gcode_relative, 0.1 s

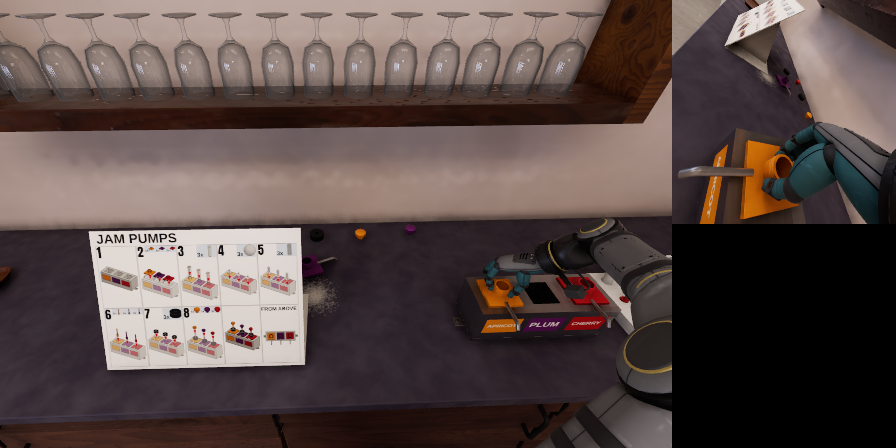R 451 -224 126, 1 -1 -100, 62 78 0, 25, tips 14 19 104, 18 56 105, 4 57 105. Base. Camera 24 156 662, 78 -3 -63, -4 -100 0

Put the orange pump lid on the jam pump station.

G91 G1 X-0.2 Y0.2 Z-1.6 A0.0 B0.0 C0.0 S10.9
